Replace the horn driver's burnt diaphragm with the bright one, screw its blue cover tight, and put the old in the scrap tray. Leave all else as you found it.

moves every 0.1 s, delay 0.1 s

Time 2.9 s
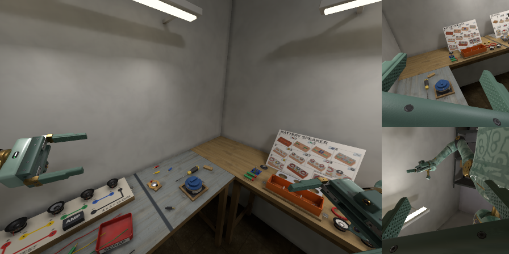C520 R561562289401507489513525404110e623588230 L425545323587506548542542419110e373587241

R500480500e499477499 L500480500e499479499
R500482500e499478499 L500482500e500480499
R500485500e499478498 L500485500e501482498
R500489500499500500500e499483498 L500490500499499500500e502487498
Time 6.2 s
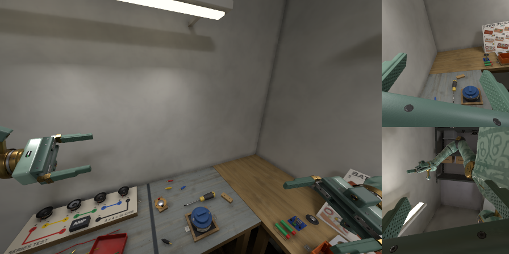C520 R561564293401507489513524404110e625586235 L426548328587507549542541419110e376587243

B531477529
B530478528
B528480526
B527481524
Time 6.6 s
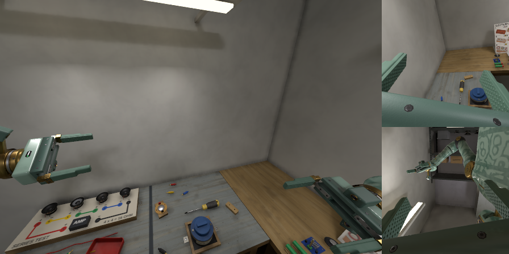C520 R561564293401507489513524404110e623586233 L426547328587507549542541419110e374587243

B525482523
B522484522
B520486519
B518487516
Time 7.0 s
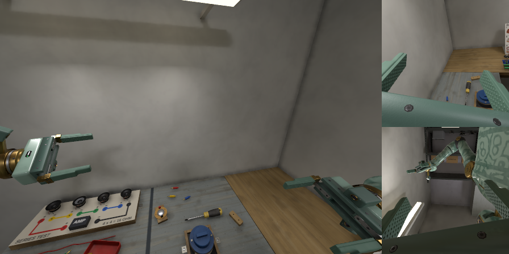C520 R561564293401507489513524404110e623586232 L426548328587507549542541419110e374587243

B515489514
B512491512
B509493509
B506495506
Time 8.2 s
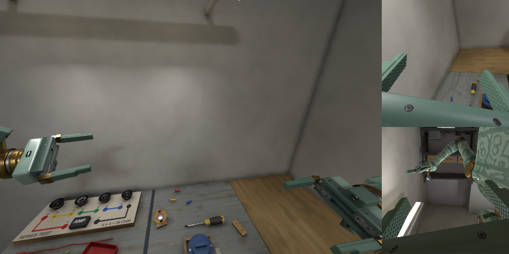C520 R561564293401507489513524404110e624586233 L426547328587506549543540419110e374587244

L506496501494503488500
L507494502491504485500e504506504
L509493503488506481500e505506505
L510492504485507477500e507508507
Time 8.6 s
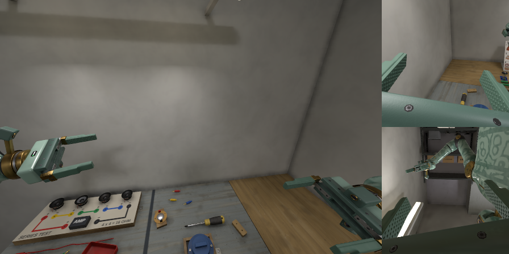C520 R561564293401507489513524404110e624586233 L428546328589496545544525414110e376589245

L510491505482509474500e510511508
L510490508479511471500e511512510
L509489511476513468500e513513512
L509490515473515465500e515514514
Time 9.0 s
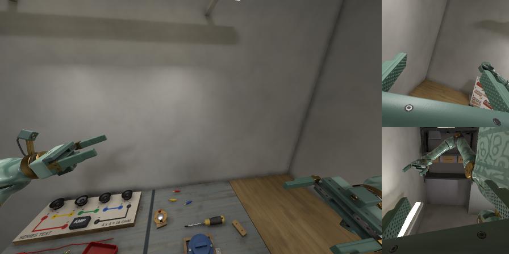C520 R561564293401507489513524404110e624586233 L433542331589473537534485407110e380593249

L509491519470518463500e517514516
L510494523467521462500e518513517
L512498529464525461500e520512519
L515504534461528461500e522511521
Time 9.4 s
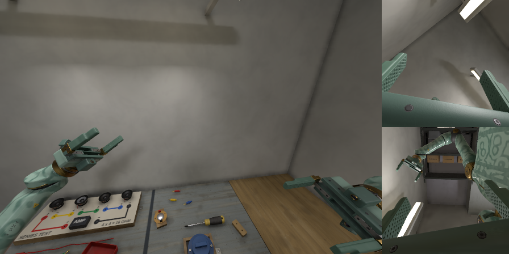C520 R561564293401507489513524404110e624586233 L437538339575442533487438423110e387599256

L521510539459531461500e524510522
L531516542457534461500e525508524
L543523545453538461500
L557529544450542463500
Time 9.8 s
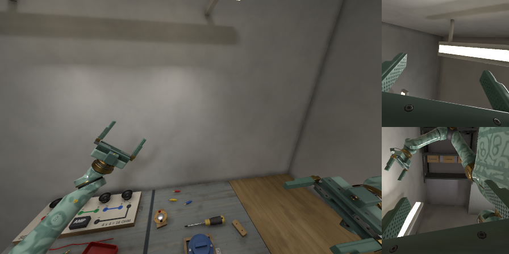C520 R561564293401507489513524404110e624586233 L449544359551427546418442499110e400604269

L572534540447544465500
L583538532446544469500
L589539522446542473500
L589540511446539478500
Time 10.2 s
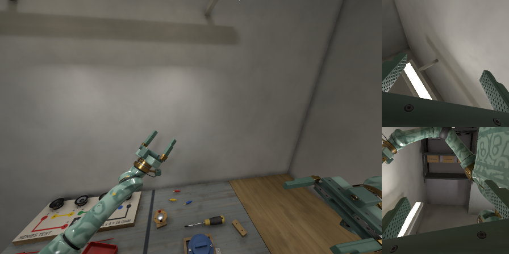C520 R561564293401507489513524404110e623586233 L476557374553442562427507568110e410603279

L586541500447535483500
L581542491447531487500
L576544484446527491500
L568547478445522495500
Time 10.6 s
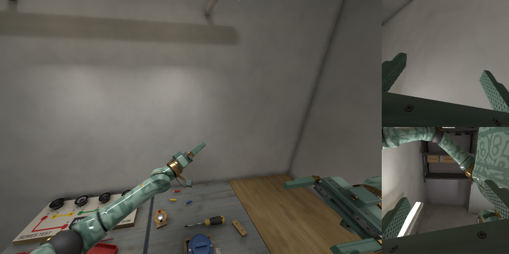C520 R561564293401507489513524404110e624586233 L515575375575475561478578559110e421595292

L555547474447516499500e520475522
L545547471449512503500e518470522
L530546474452506507500e517469520
L520545475453502510500e517469517
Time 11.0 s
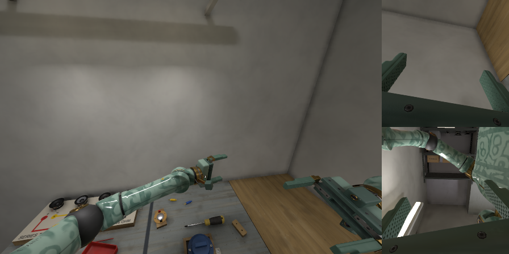C520 R561564293401507489513524404110e623586233 L542598362589520540488597479110e432582304

L509541478457497512500e516470515
L500537482461493513500e515471512
L492532486465489514500e514472510
L487526490469487514500e513473509
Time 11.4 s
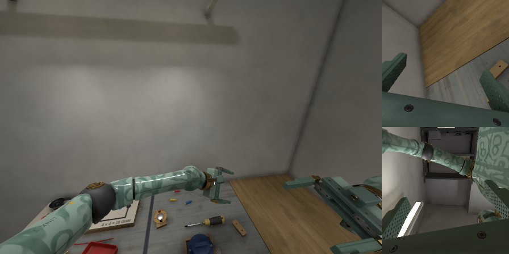C520 R561564293401507489513524404110e623586233 L545614354582552523477568430110e437572308

L483522494473485514500e512474507
L479517498477484514500e510476505
L478512500481484513500e509478504
L478509501484484512500e510480504
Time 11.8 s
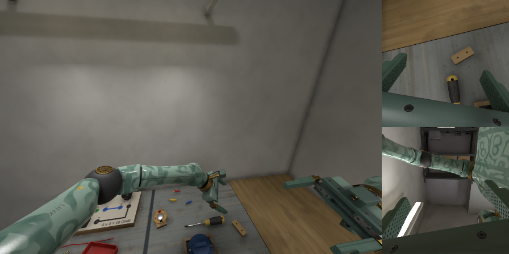C520 R561564293401507489513524404110e623586232 L538625351565575512485528405110e441562311

L480505502486485511500e508482502
L482502503489487509500e506484501
L484501503492489508500
L487500503494490506500
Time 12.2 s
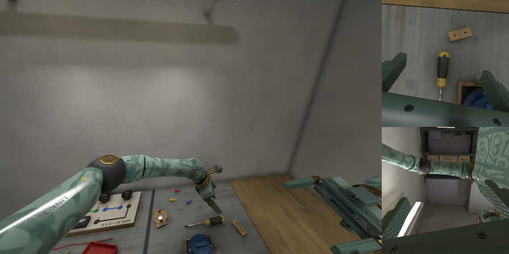C520 R561564293401507489513524404110e623586233 L529627353549587507504506400110e444554312

L490500502496493504500
L494500501498496503500
L497499501499498502500
hold
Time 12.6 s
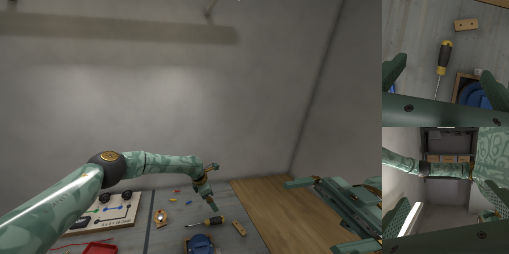C520 R561564293401507489513524404110e623586233 L525628354542590507515500401110e445551312

hold
L500501499500500500474
L500506499
L500513499500500500468
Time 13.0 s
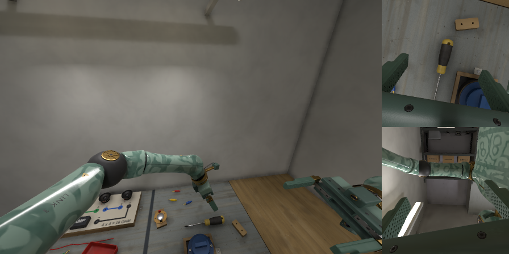C520 R561564293401507489513524404110e623586233 L525628354541591506515500401084e446552312

L500523500
L499532500
L499537499
L500535499
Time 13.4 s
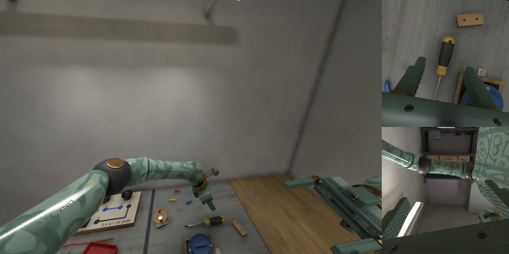C520 R561564293401507489513524404110e623586233 L525640354542591506515500401058e449561311

L500526500
L500517500
L499508500
hold
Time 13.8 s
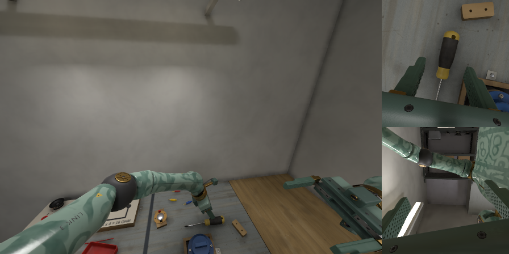C520 R561564293401507489513524404110e623586233 L525650354542591506515500401058e451567309

hold
hold
hold
L499504499e501500500
L498509498500501500491e502504499
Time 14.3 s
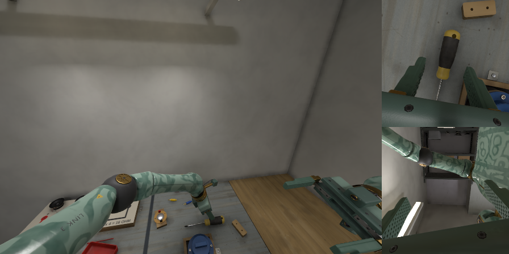C520 R561564293401507489513524404110e623586233 L525651354542591506515500401058e452567309

L497516497e503511496
L496522496500502500500e504516494
L496526496
L496527498500501500500
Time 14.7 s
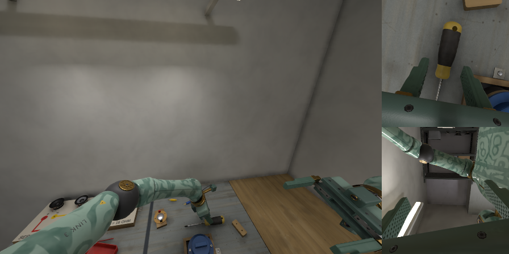C520 R561564293401507489513524404110e624586233 L524658352542591505513500401049e453571308

L497522499
L497516499
L498509499
L500505500
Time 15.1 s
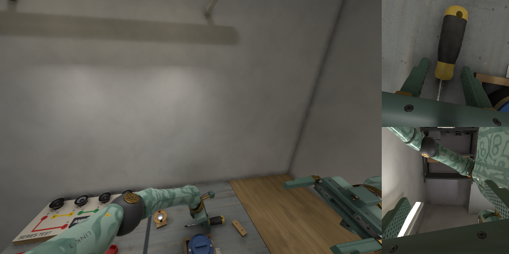C520 R561564293401507489513524404110e623586233 L522667352542591505513500401049e457580303

L500502500
hold
hold
hold
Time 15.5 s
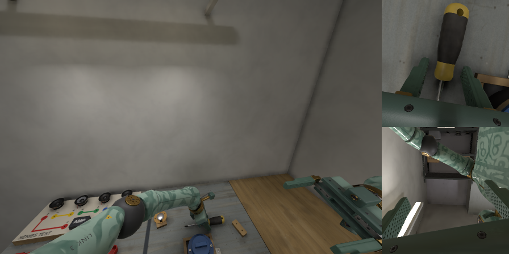C520 R561564293401507489513524404110e623586233 L522668352542591505513500401049e457581303

L500500500500500500460
L500500500500500500460
L500499499500500500472
hold
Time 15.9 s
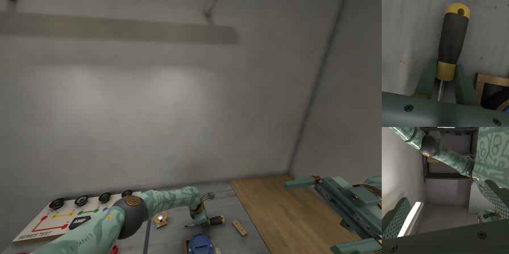C520 R561564293401507489513524404110e623586233 L522668352542591505513500401026e458581303

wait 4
L500499500
hold
hold
R497505503499502497487 L500494500
R492511507497504494473 L500487500
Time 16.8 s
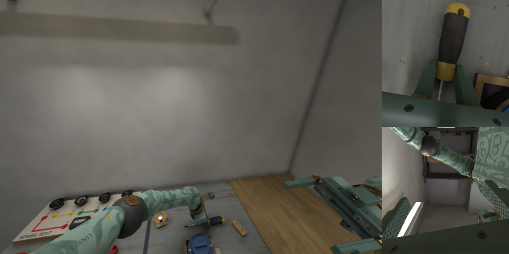C520 R561565294401509490512524404110e623586233 L523667352542591505513500401026e457580303

R487520512494508491500 L499477499500502499500
R482529518491513487487 L500468497499504498500
R478536523490517484500 L500458495498508495500
R476542526489521483491 L500450493497512493500e473475510
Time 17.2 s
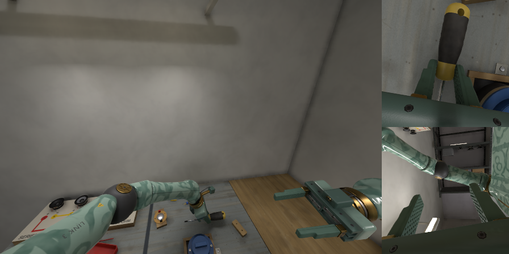C520 R555575300403523502501513401070e623586233 L523657351544590503509499400026e451574307

R475543527490523485500 L498446489496516490500e471479508
R475542527491524487500 L496446484495520487500e469487503
R475538525493522490500 L493449477496522484500e465494500
R476531522495518493500 L489456470496521483500e463499497
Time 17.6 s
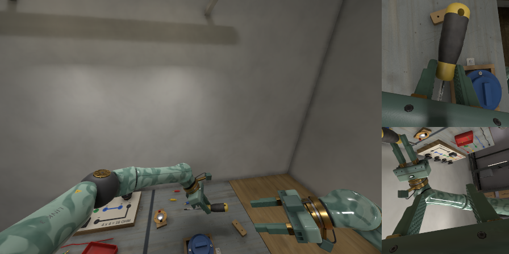C520 R543595313416546530467501406061e619591235 L521631345559579483479495402026e434565310

R479524517497512496500 L487465466497518483500e464504494
R483517512499507498500 L487473467498515485500
R488511507500504499500 L489482474499511489500
R492506504 L493489482499507493500
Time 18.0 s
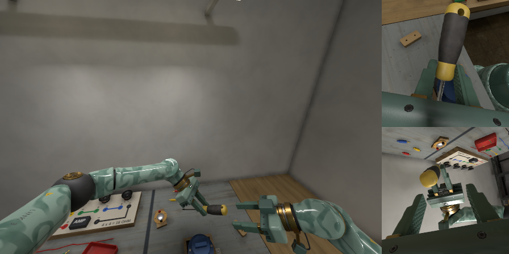C520 R535603319422550539455500411061e614596239 L515620332569565468458500409026e421566307

R496503502 L497495491499504496500
L499498497
hold
R500499499
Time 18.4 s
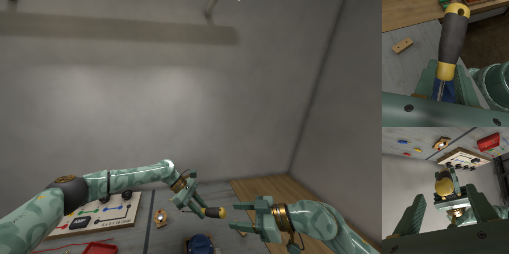C520 R534604320423550539455500411061e613596239 L514618330570562465455501411026e419567307

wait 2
R497501501
R493503504
R487507507
R482510510501500501500
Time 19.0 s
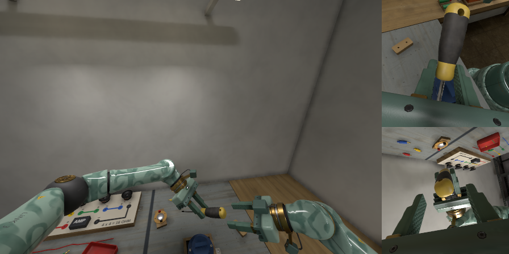C520 R532605321423550539455500411061e611597241 L514618330570562465455501411026e419567307

R478513512
R476515512
R477514511
R480511509e481509510
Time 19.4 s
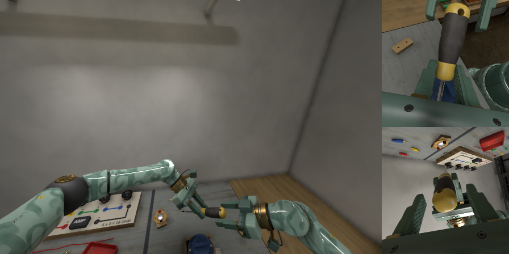C520 R524611326422549539455500411061e605600245 L514618330570562465455501411026e419567307

R486508506
R491505504
R496502502
hold
